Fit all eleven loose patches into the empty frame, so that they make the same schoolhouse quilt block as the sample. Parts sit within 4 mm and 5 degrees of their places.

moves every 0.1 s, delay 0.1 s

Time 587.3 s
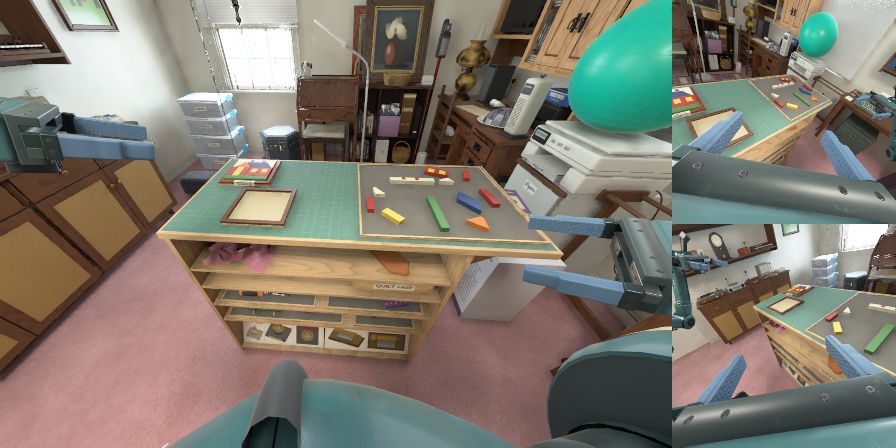C540 R565556304423531556559502580110e604599229 L435529330576533556561493421110e385576262 E489540

hold
R500497500 L500497500
R500491500e500491500 L500491500e500491500
R500482500e500482500 L500482500e500482500
R500476500e501476501 L500475500e500476501
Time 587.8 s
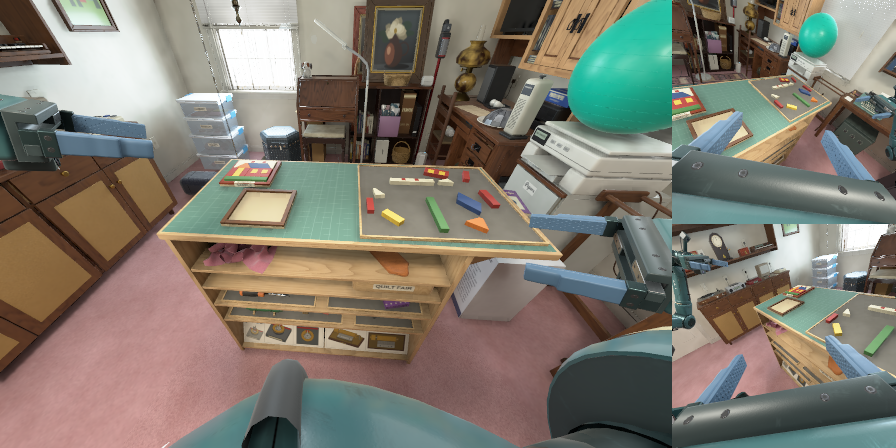C540 R565555304423531556559502580110e604599229 L435528330576533556561493421110e385577263 E489540

R500473500e504475503 L500473500e499474502
R500475500e502477502 L500476500e500476501
R500478500e500478500 L500478500e500478500
R500483500e496481497 L500483500e501482498
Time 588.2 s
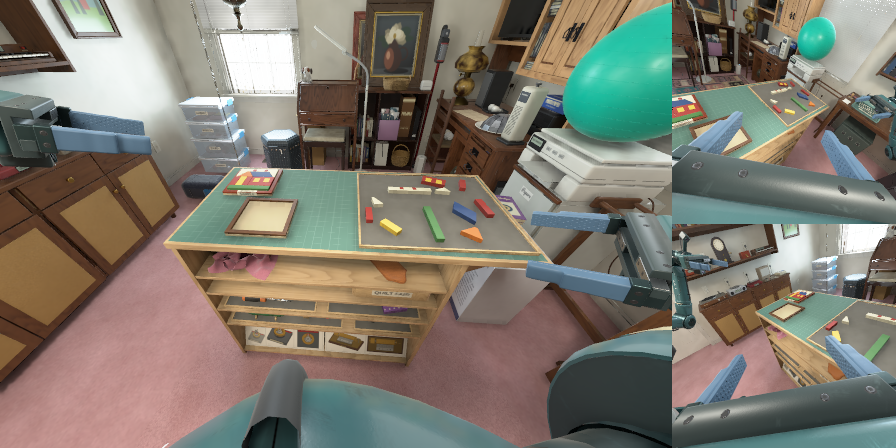C540 R565554304423531556559502580110e605599230 L435527330576533556561493421110e385576263 E489540

R500490500e494487496 L500490500e501488497
hold
hold
hold
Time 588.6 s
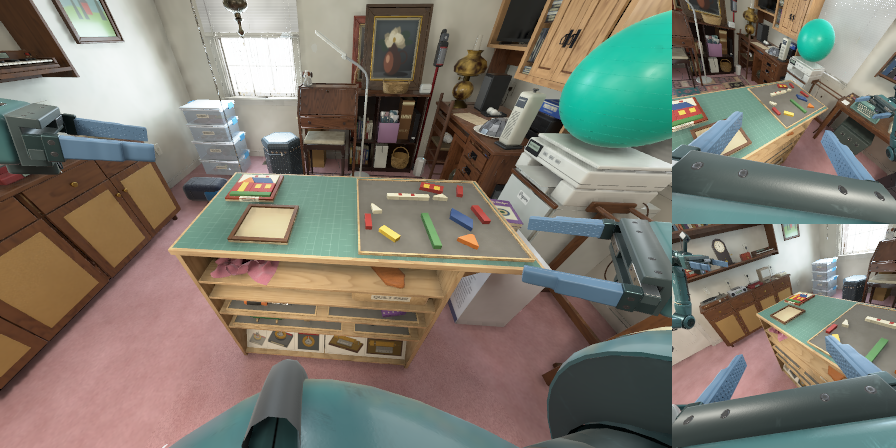C540 R565556304423530556559502580110e604599229 L435529330576533556561493421110e385576262 E489540

hold
hold
B504500503
B515499509
B529499517
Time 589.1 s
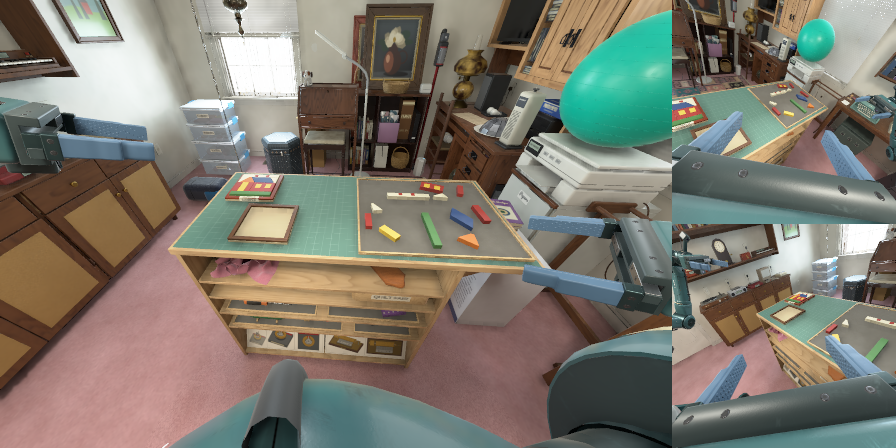C540 R565556304423530556559502580110e604599229 L435528330576533556561493421110e385576263 E489540

B542498524
B552498530
B559498535
B563498538
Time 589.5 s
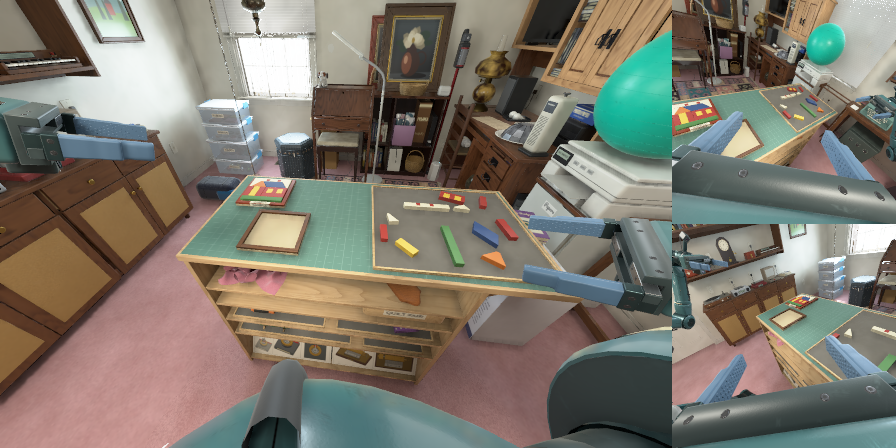C540 R565556304423530556559502580110e603599234 L435528330576533556562493422110e384576264 E489540

B564498539
B563498537
B557499534
B549499529
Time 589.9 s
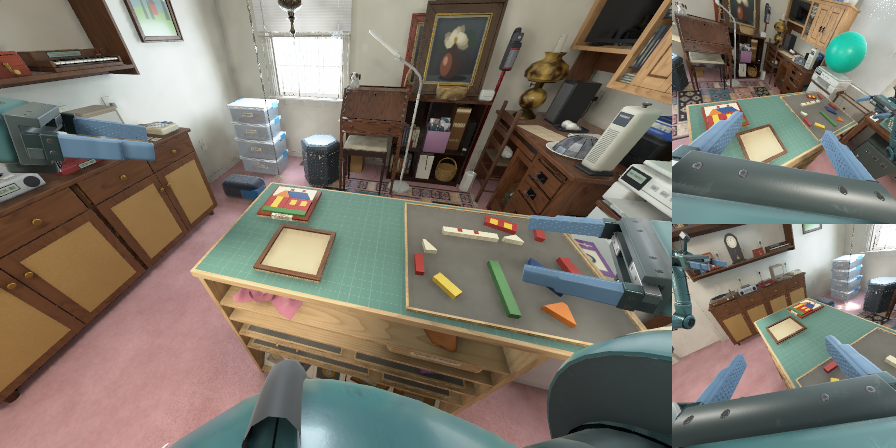C540 R565556304423531556559502580110e603599233 L435529330576533556561493421110e384576264 E489540

B538499523
B526498516
B512499508
hold
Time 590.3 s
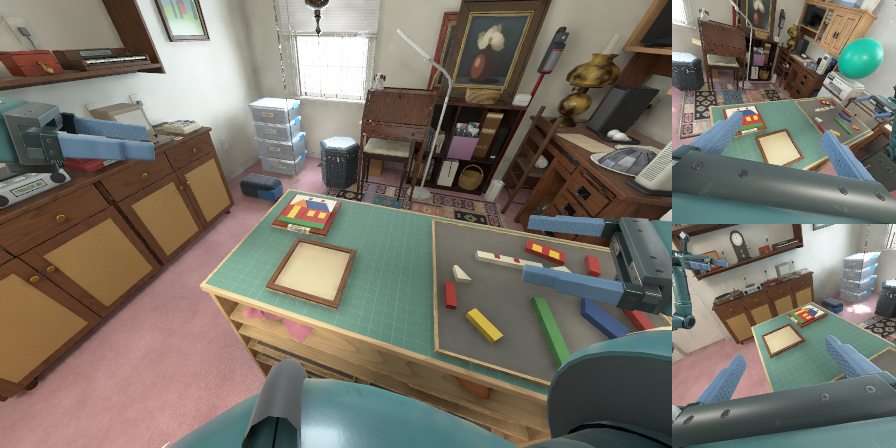C540 R565556304423531556559502580110e604599228 L435529330576533556561493421110e385576262 E489540

hold
hold
hold
hold
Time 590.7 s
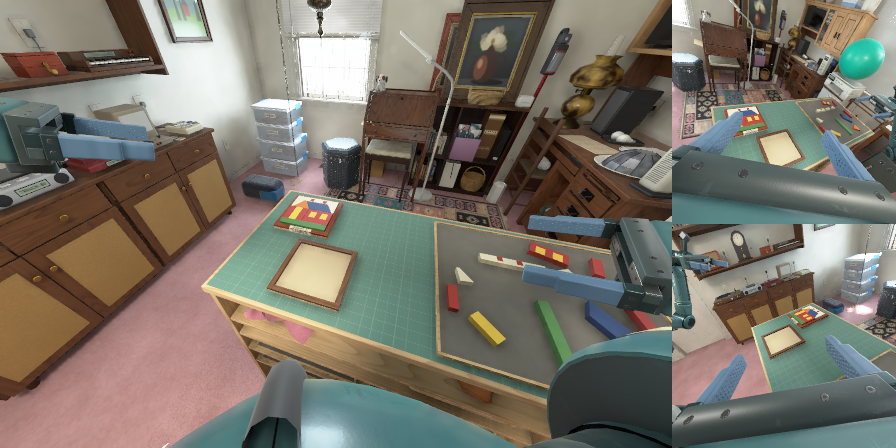C540 R565556304423531556559502580110e604599229 L435528330576533556561493421110e385576263 E489540

hold
E499500
E486499
E458498
E424497
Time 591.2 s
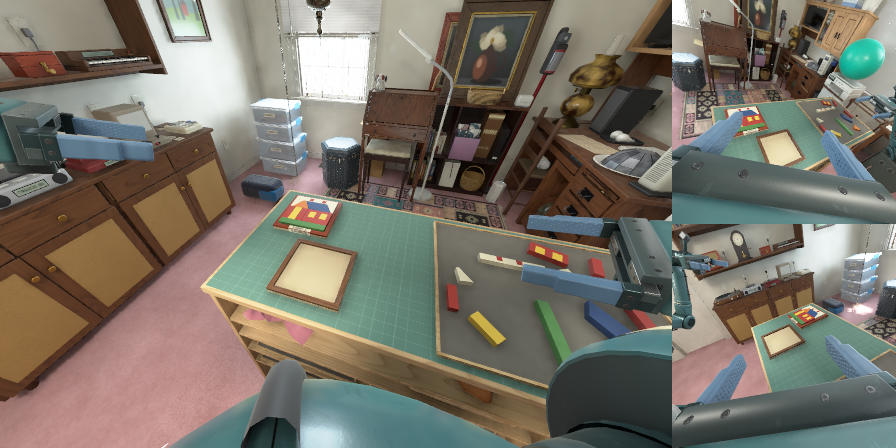C540 R564556305422531555559502581110e604599230 L434529329575533557562493422110e385576261 E489540

E400496
E394495
E411496
E443497
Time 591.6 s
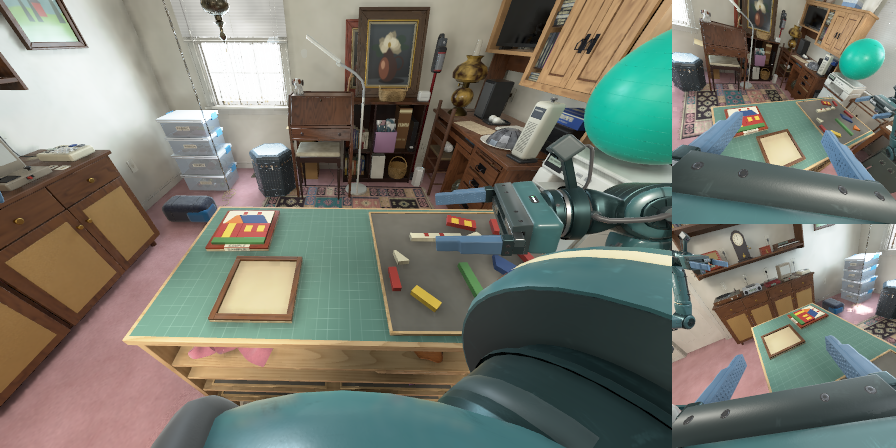C539 R534556322408531525527502596110e597599265 L404529300551533580585493448110e381576219 E468540

hold
hold
hold
hold
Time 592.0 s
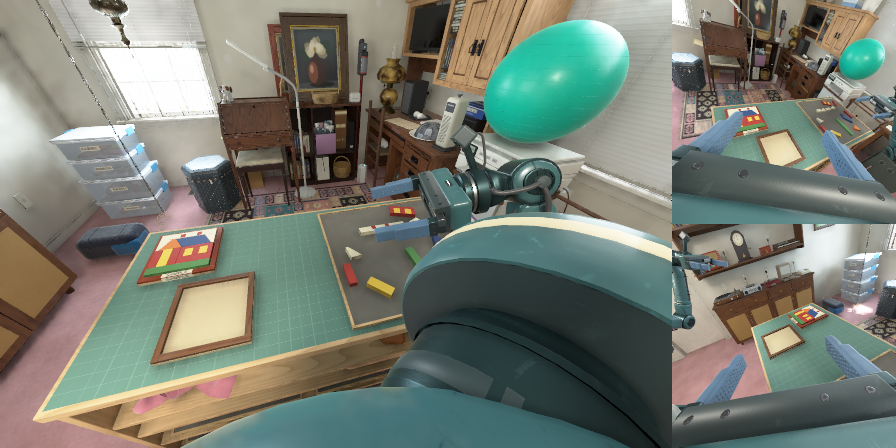C538 R515556327405531507508502600110e589599284 L392529280534533588594493466110e385576196 E457539

hold
hold
R508507506499503498460
R518514513498506496460
R528522521497508493460
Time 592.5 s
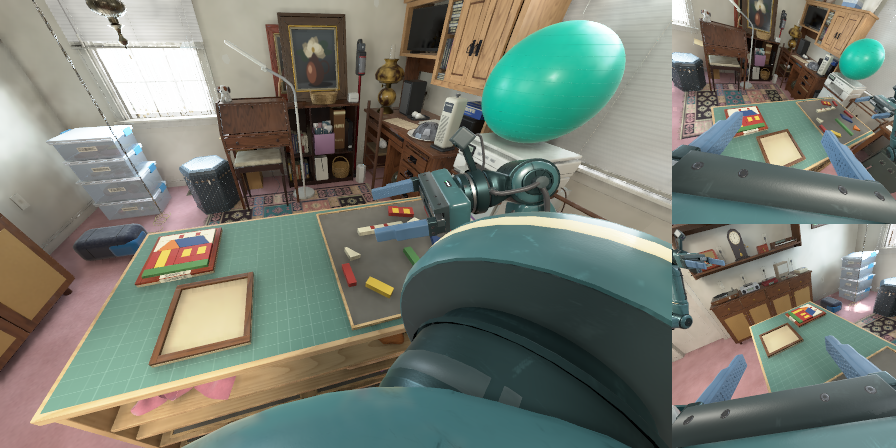C538 R519559330406533510512503599100e589599282 L392529280534533588594493466110e385576196 E457539

R534527525496510491500
R538530527495511489500
R538530527495511488500
R539530527495511487500
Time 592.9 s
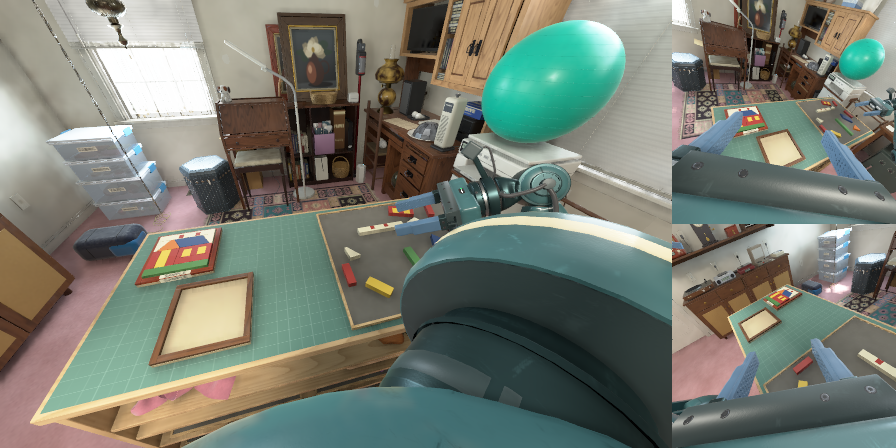C538 R532569339413545519525507597070e590598278 L392529280534533588594493466110e385576196 E457539

R539530527495510487500
R539530527494510486500
R539531527494510486500
R538530526494509485500
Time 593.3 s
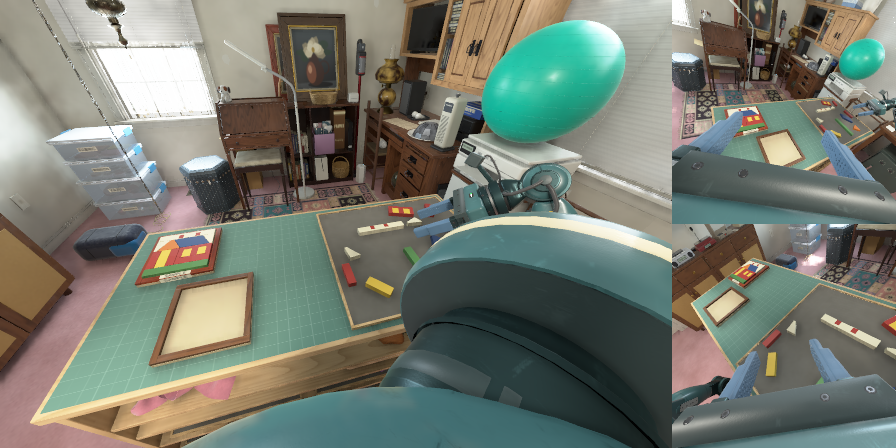C538 R548582351427562527540508591070e595594277 L392529280534533588594493466110e385577196 E457539

R538530525494509485500
R538529525494508485500
R539528524494508485500
R538523524494508484500
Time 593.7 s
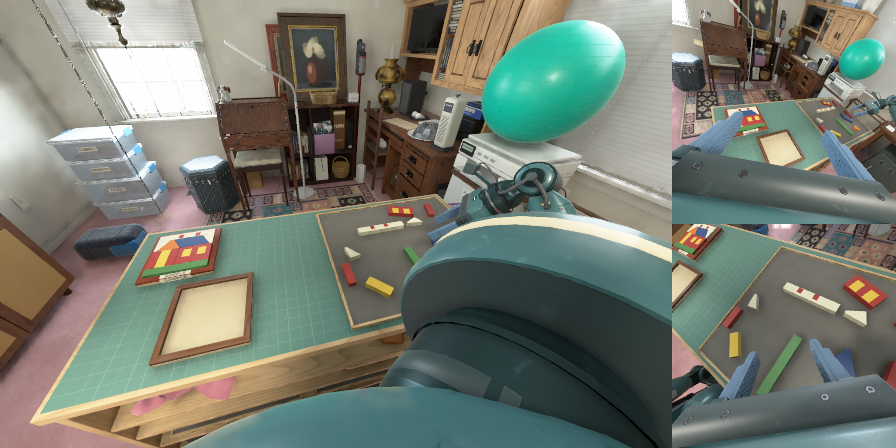C538 R564595361445578528552507585070e600588279 L392529280534533588594493466110e385577196 E457539

R537518523494507484500
R534516521493506485500
R531518519494505487500
R523520514496504490500
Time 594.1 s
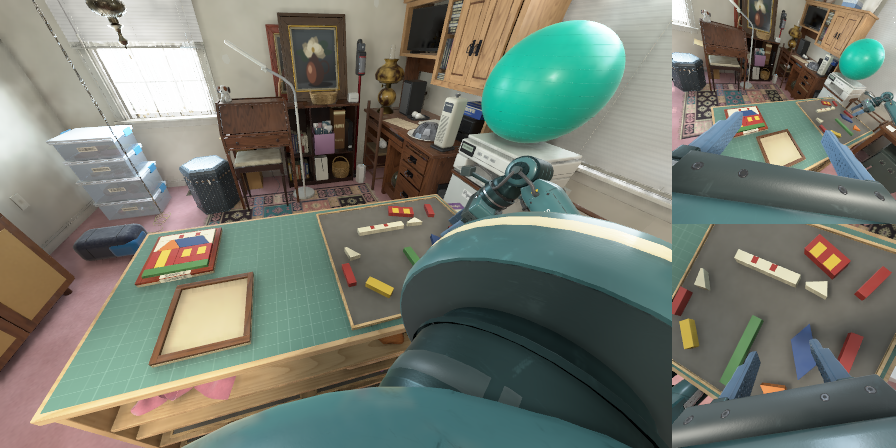C538 R579603370465591523560502580070e604580286 L392529280534533588594493466110e385576196 E457539

R515521509497503493500
R507516504
R503511502
R500506501
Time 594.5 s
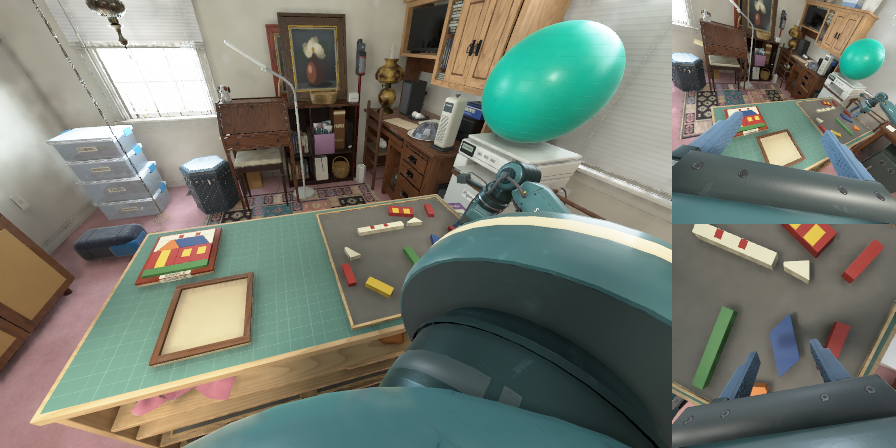C538 R585610373474594521563500578070e605577289 L392529280534533588594493466110e385576196 E457539

hold
hold
hold
R497513500500500500489
R495525500
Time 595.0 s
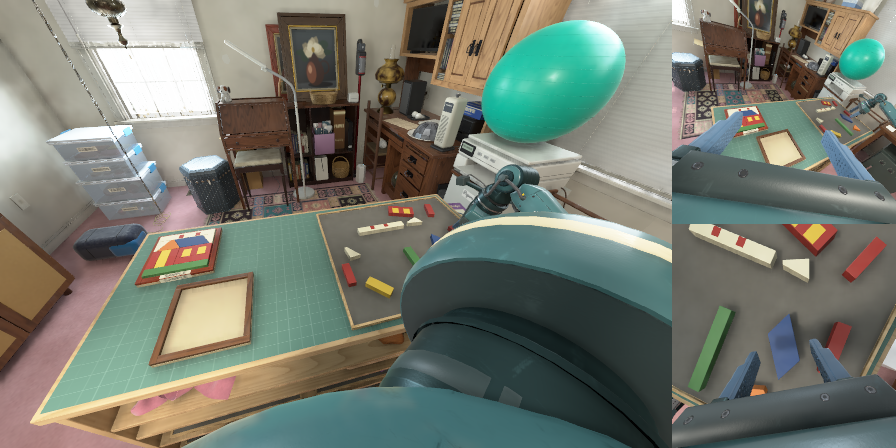C538 R585611373474594521563500578070e605577289 L392529280534533588594493466110e385576196 E457539

R496527501
R499520501
R500512500
R500506499
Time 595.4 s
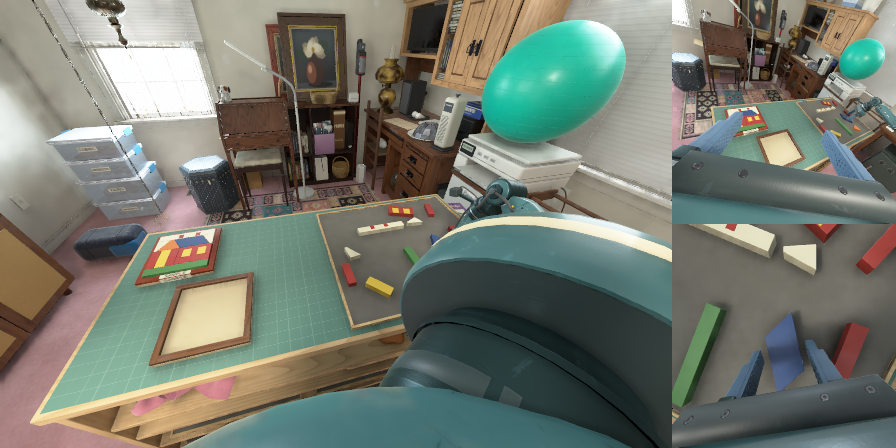C538 R584621374474594521563500578059e604580288 L392529280534533588594493466110e385576196 E457539

R500502500
hold
hold
R500500500500500500477
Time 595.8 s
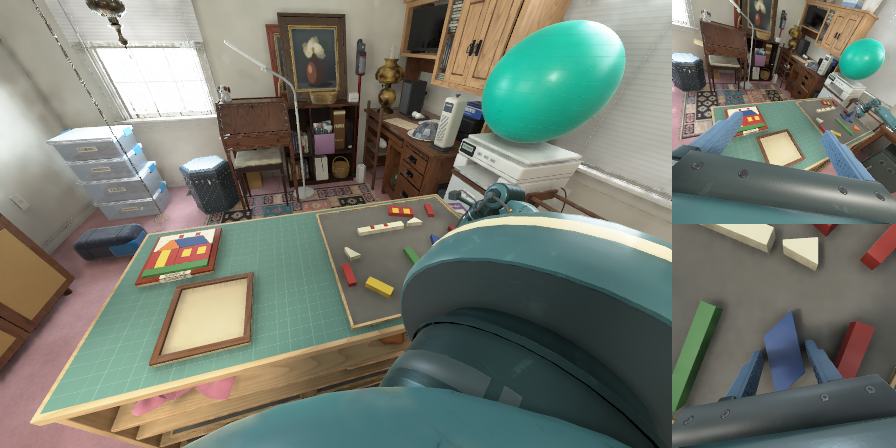C538 R584623373474594521563500578059e603580288 L392529280534533588594493466110e385576196 E457539

hold
hold
hold
hold
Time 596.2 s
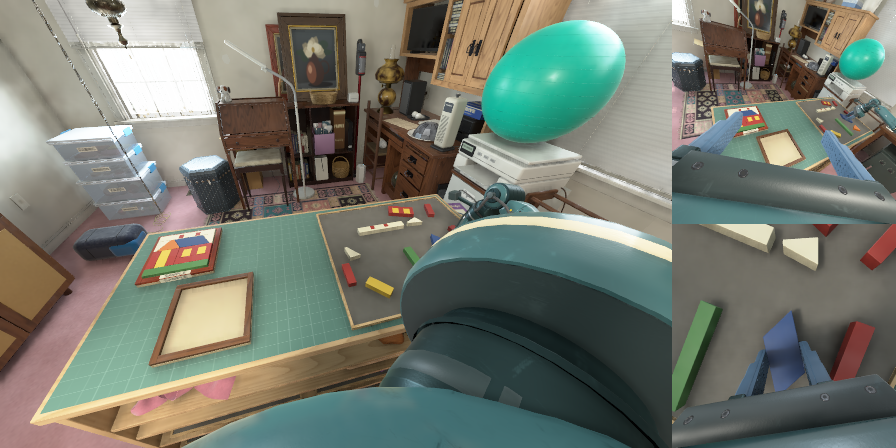C538 R584623373474594521563500578042e603580288 L392529280534533588594493466110e385576196 E457539

hold
hold
R500500500500500500490
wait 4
Re496506500
Re490515501
R501500500e485522503
Re482523504
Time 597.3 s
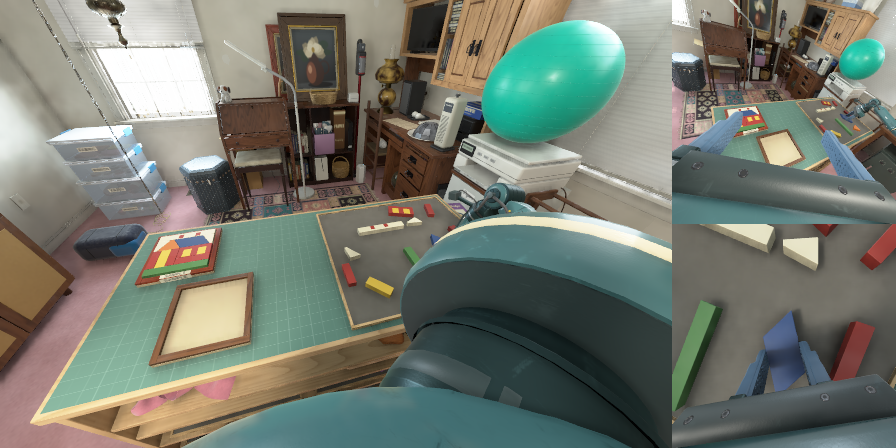C538 R584622374474594521563500578042e600585289 L392529280534533588594493466110e385576196 E457539

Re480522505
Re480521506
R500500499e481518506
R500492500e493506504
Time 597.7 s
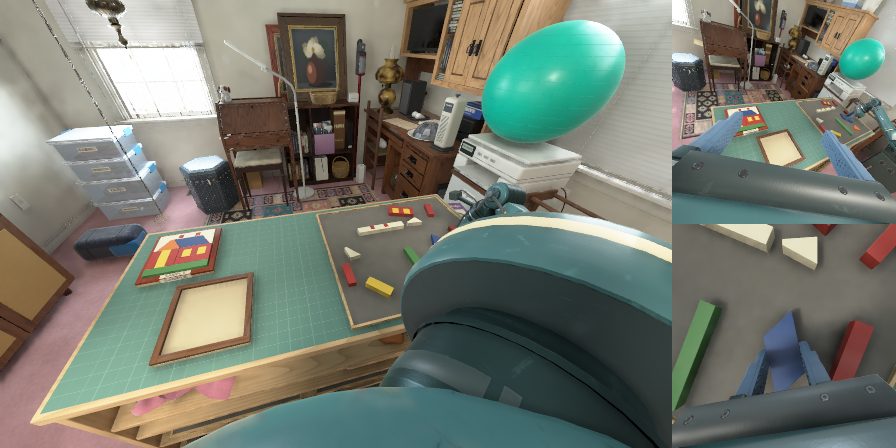C538 R584622374474594521563500578042e594592290 L392529280534533588594493466110e385576196 E457539

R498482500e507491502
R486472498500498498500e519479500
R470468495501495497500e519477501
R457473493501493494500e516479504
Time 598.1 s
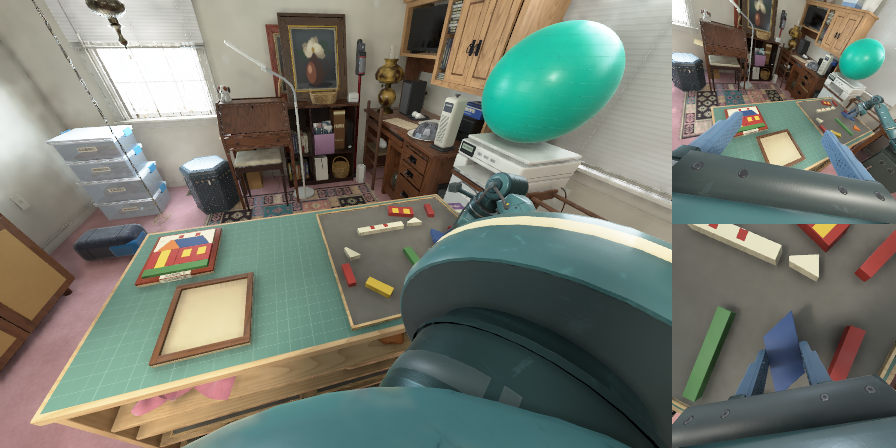C538 R580614373475595521562499579044e595591292 L392529280534533588594493466110e385577196 E457539

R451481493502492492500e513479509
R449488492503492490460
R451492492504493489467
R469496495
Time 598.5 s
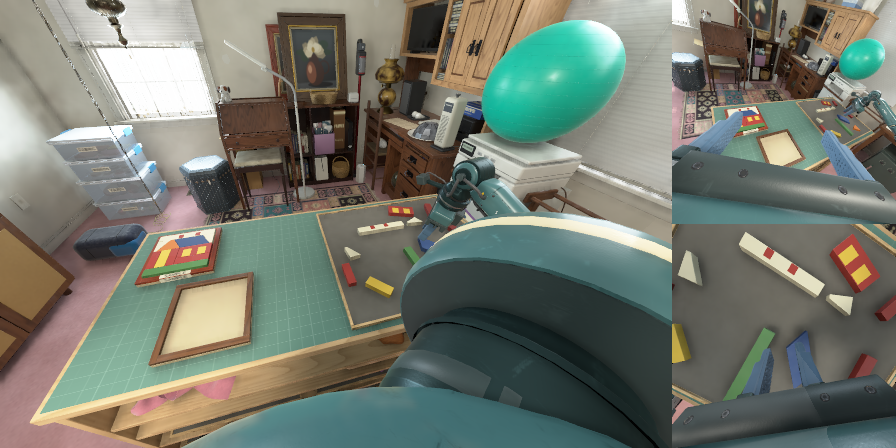C538 R560607370485596522552488585026e600582295 L392529280534533588594493466110e385576196 E457539

hold
hold
R509503501499501503540
R518507502498502506540
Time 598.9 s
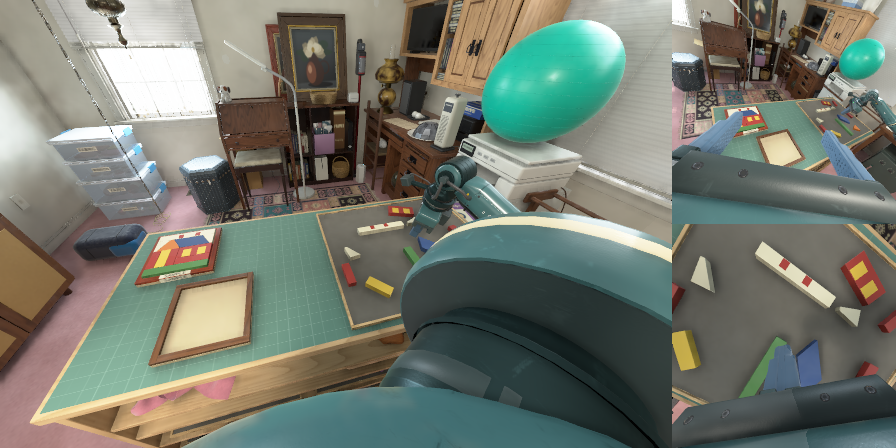C538 R555606369488596523550485586000e600580298 L392529280534533588594493466110e385576196 E457539

R527510504497502509540
R531511505496502510540
R528511504496502509539
R521509503497502507500
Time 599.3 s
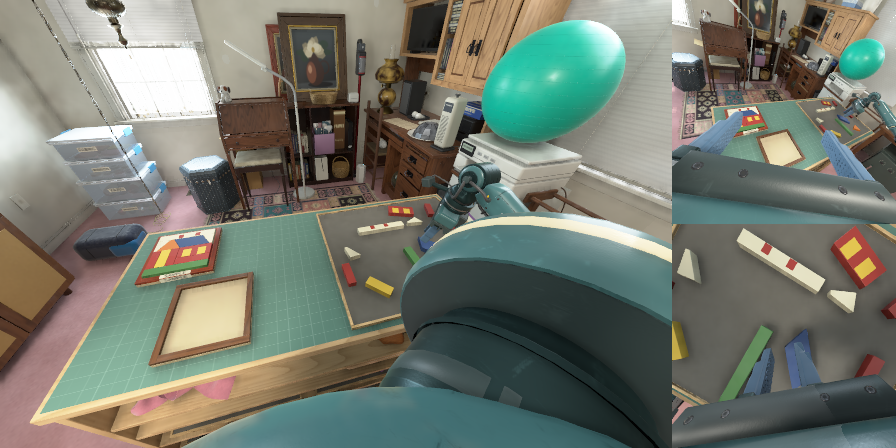C538 R566610371477595519554496584034e600583293 L392529280534533588594493466110e385576196 E457539

R512508502
R505507501
R501505500
hold
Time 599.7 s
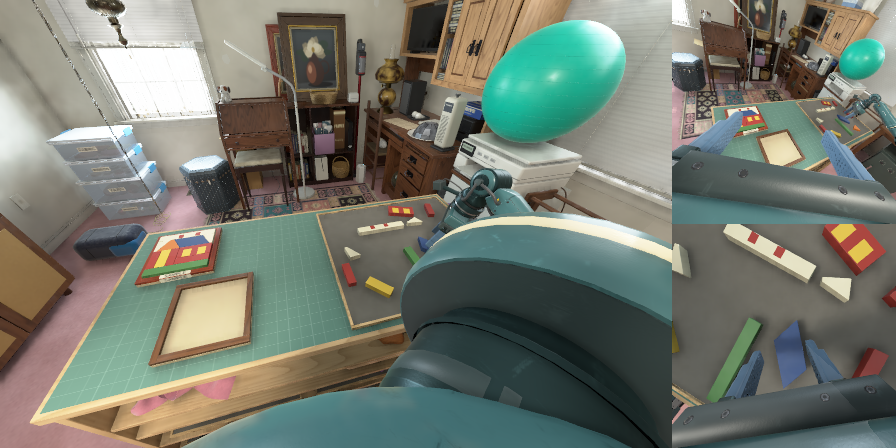C538 R571613371472594518555500584059e600584292 L392529280534533588594493466110e385576196 E457539

R500501500
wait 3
R505507499500502500500
R509514499500503500500
R508518499
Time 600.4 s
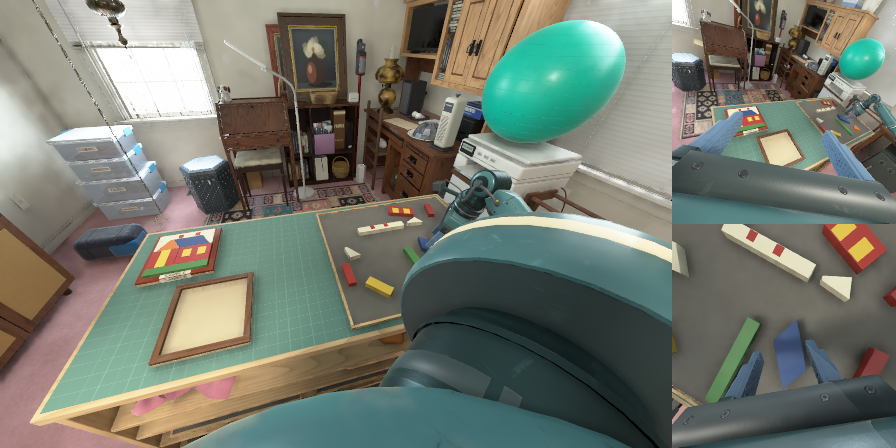C538 R571615371473595518556500583059e600585291 L392529280534533588594493466110e385576196 E457539

R503517500
R500512500
R500506500
hold
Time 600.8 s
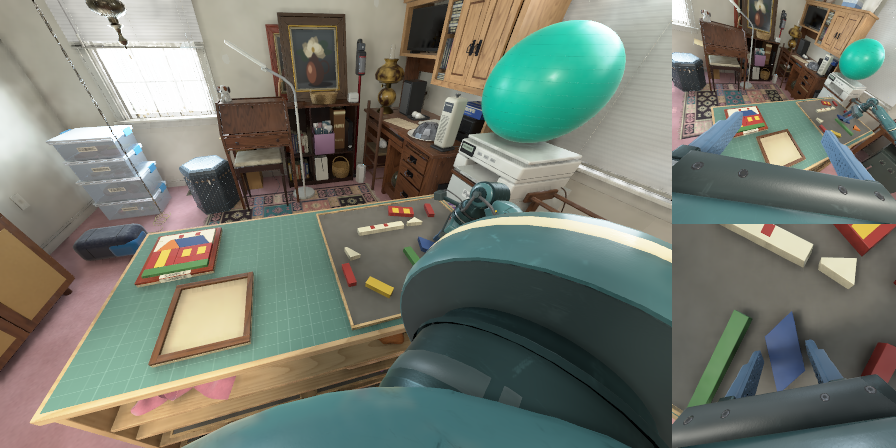C538 R573621371473595519557500582059e599586289 L392529280534533588594493466110e385576196 E457539

R500501500
R500501500500500500476
hold
hold
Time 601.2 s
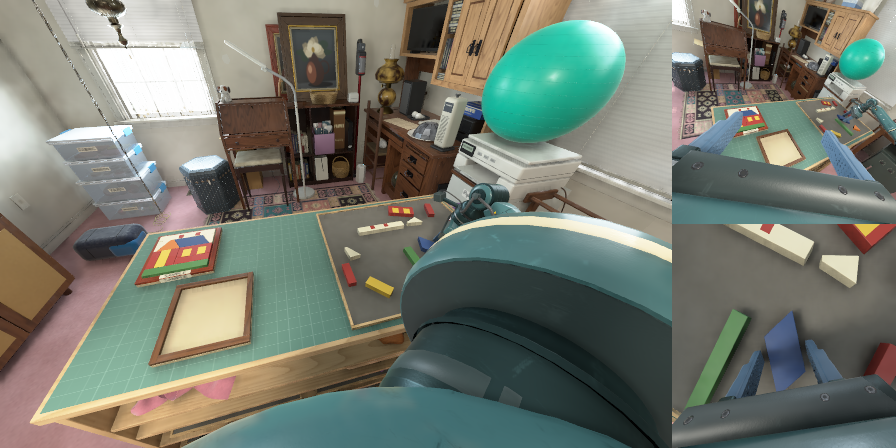C538 R573622371473595518557500582054e599587288 L392529280534533588594493466110e385576196 E457539

hold
hold
hold
hold
R500500500500500500490
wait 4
R500490500
R497480500
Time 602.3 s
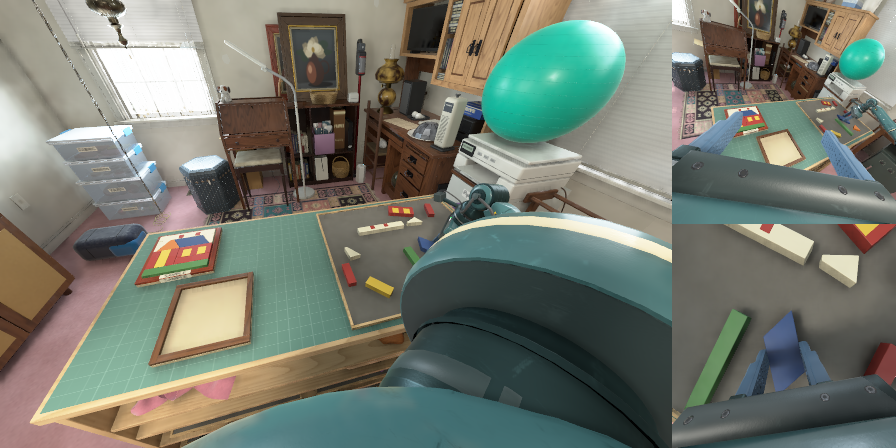C538 R573622371473595519557500582042e599587288 L392529280534533588594493466110e385576196 E457539

R484471498500497499500
R469469495500495497500
R457474494502493493500
R451482493503493491500
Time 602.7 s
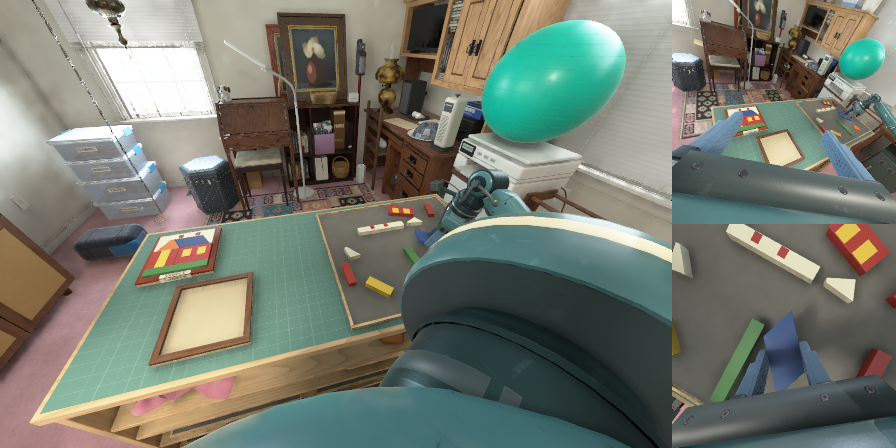C538 R567612370474595518554499584042e600584292 L392529280534533588594493466110e385576196 E457539

R448489493505493489500
R448492492506493489500e496486528
R447495492506492490500
R446496492506492492500
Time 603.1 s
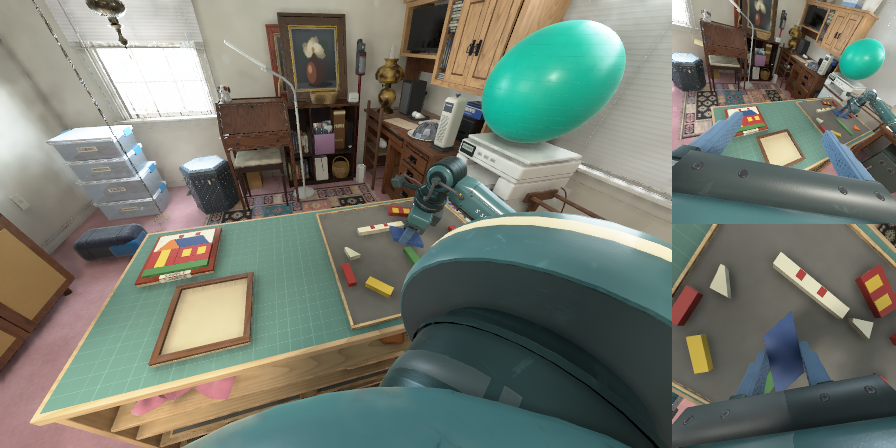C538 R546606367488597522544485589042e600578302 L392529280534533588594493466110e385576196 E457539

R445498491506492495500
R447498490505492497500
R459499492503494499500
R471499494501496501500e490467524
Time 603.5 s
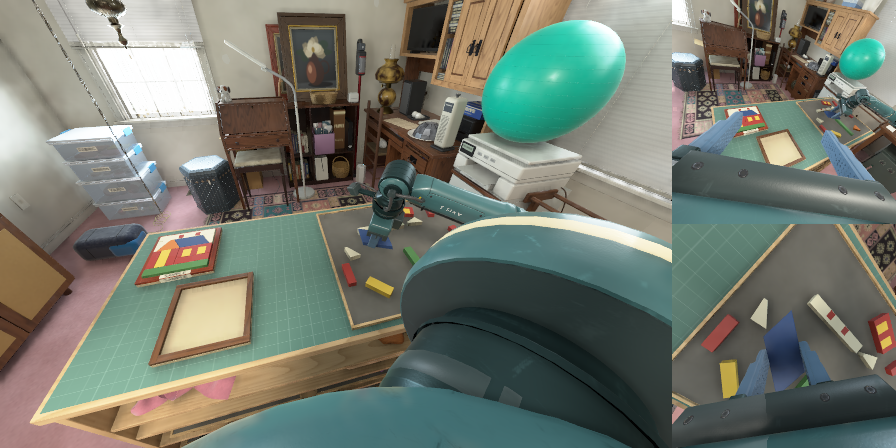C538 R524605363494595529532474591042e596564319 L392529280534533588594493466110e385576196 E457539

R478500495499497502500e491480516
R480500496499497502500e489496512
R479500496499497502500e485520508
R469501493499495502500e475544508
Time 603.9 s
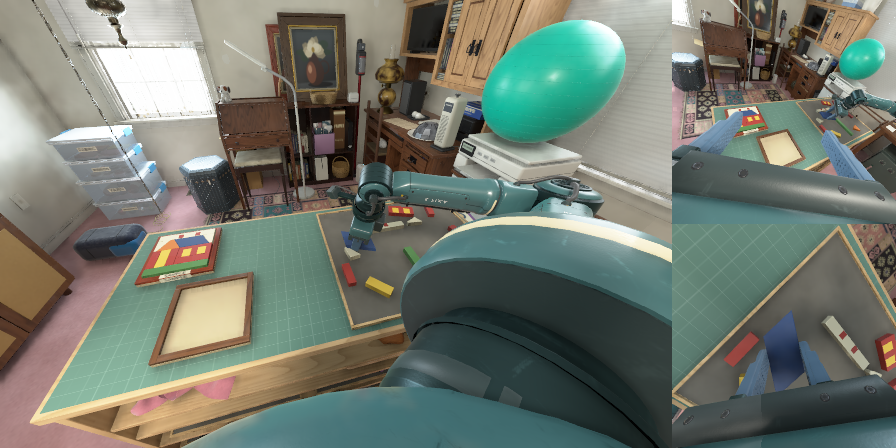C538 R514605361492595530527474592042e591555327 L392529280534533588594493466110e385576196 E457539

R456502489499493502500e461548513
R447501485500491502500
R444500484500491503500
R444500483499491504500
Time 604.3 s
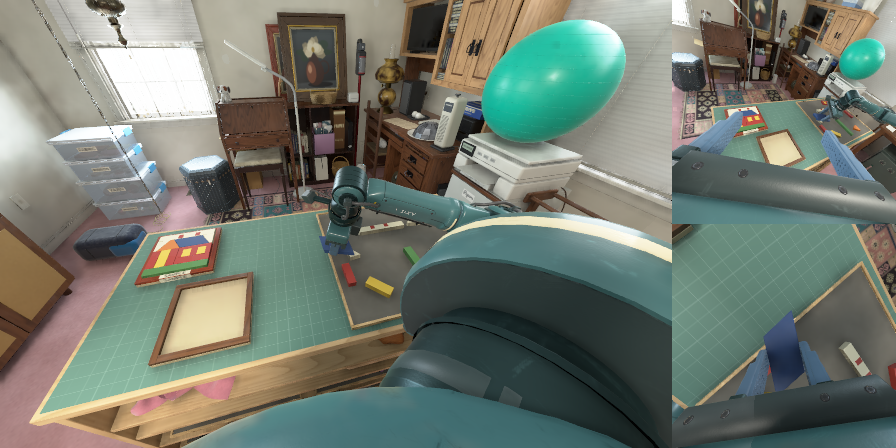C539 R497605357487595528519475595042e576572332 L392529280534533588594493466110e385576196 E457539

R445501482498491504500
R446501481496490504500
R446501480494490504500
R446502480492490504500
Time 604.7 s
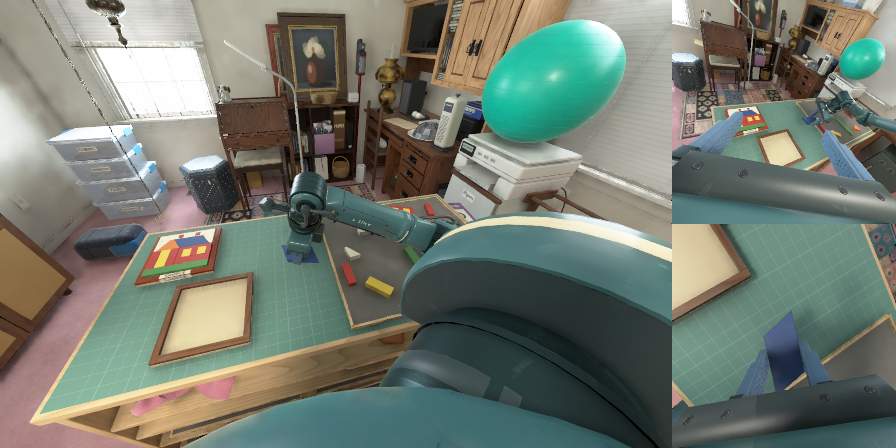C538 R474605349478595522507479597042e555582336 L392529280534533588594493466110e385576196 E457539

R446503479491489505500
R447504478491489505500
R448504478491490504500
R450506480492490503500
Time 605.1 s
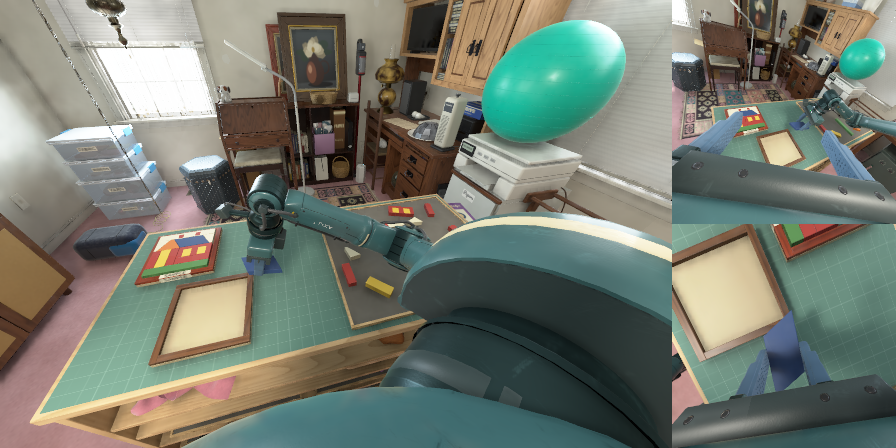C538 R451607340471595507493491599042e536586336 L392529280534533588594493466110e385576196 E457539

R454508482494491502500
R462511485496493502500
R472513489498495502500
R484513494499497501500
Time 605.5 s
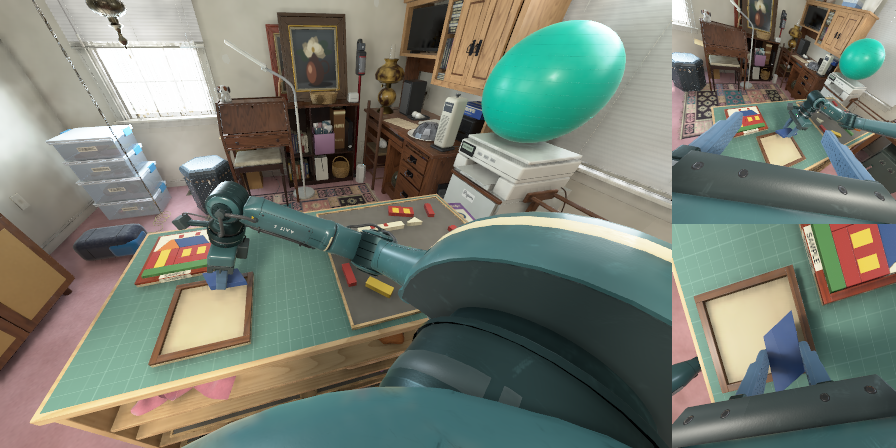C538 R432610333469595494480500598042e519586333 L392529280534533588594493466110e385576196 E457539

R494511499
R500507501
R501504500
hold
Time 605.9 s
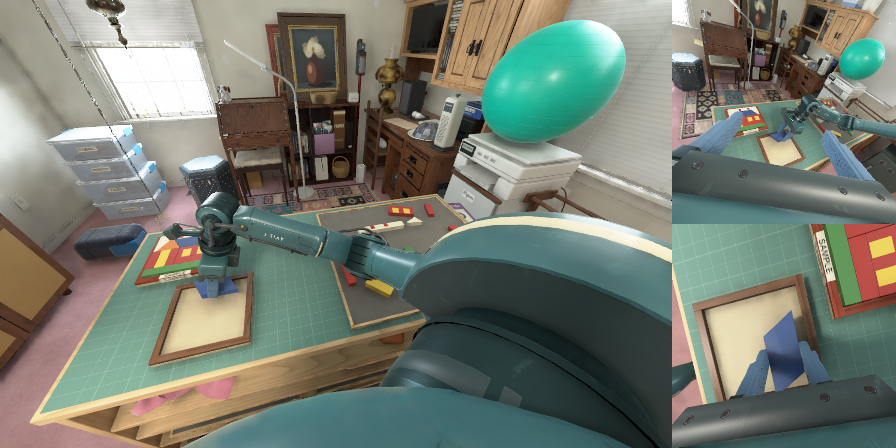C538 R428615331468594492477500597042e517587331 L392529280534533588594493466110e385576196 E457539

R500501500
hold
hold
R502501497500499500500
R504502494500498500500
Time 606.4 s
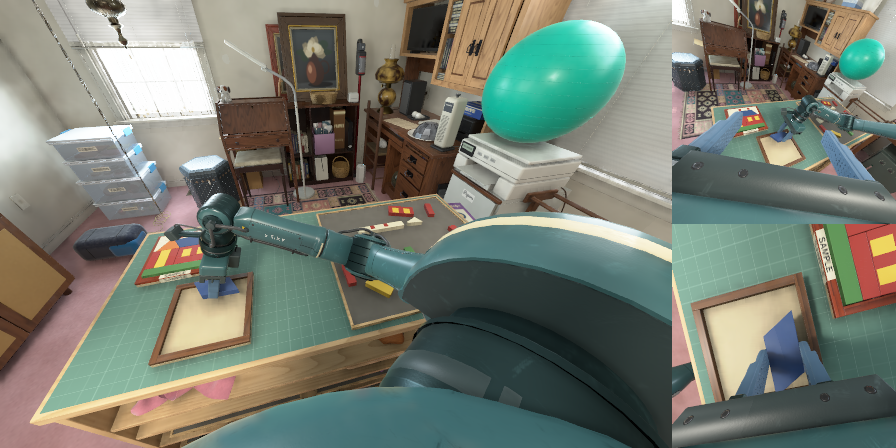C538 R428615331468594492477500597042e517587331 L392529280534533588594493466110e385576196 E457539

R503502494
R501502498
R500505500
R500509500
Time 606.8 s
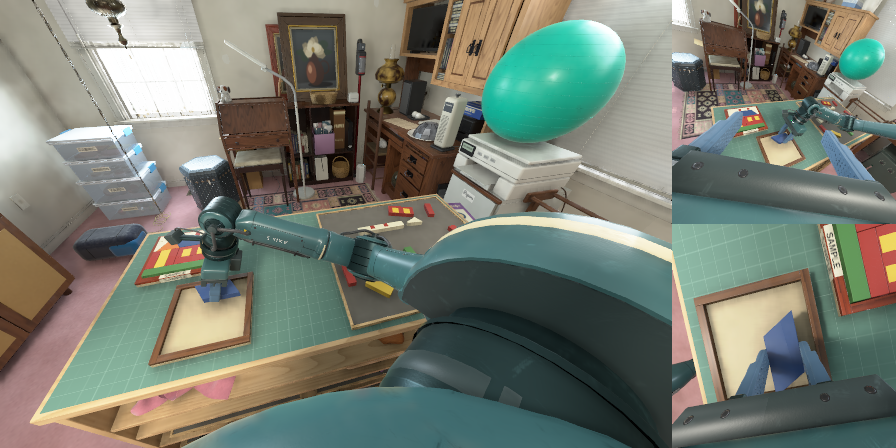C538 R429616330468594492476500597042e518588331 L392529280534533588594493466110e385576196 E457539

R500510500
R500509500
R500506500
R500504500
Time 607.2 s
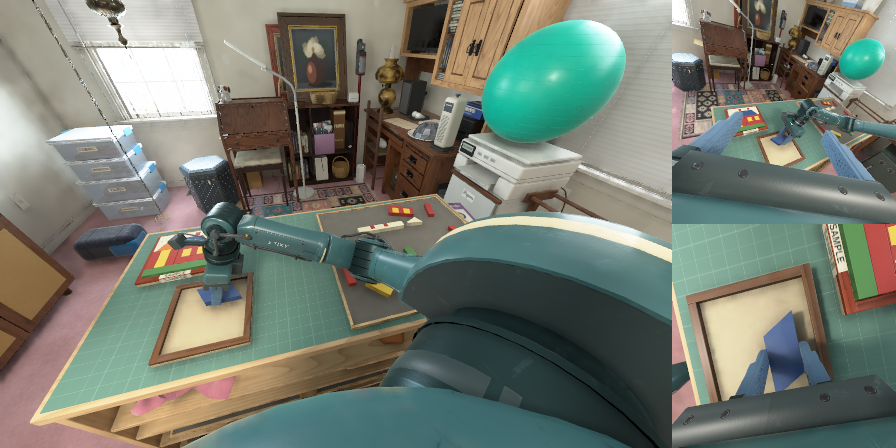C538 R429619329468594492476500597042e519589330 L392529280534533588594493466110e385576196 E457539

R500502500
hold
hold
R500500500500500500510
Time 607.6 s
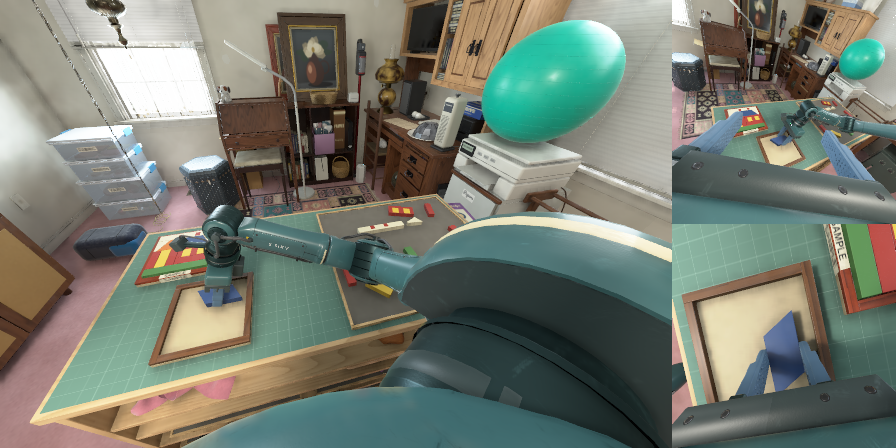C538 R429621329468594492476500597042e519589330 L392529280534533588594493466110e385576196 E457539

R500500500500500500504
hold
hold
R500495500
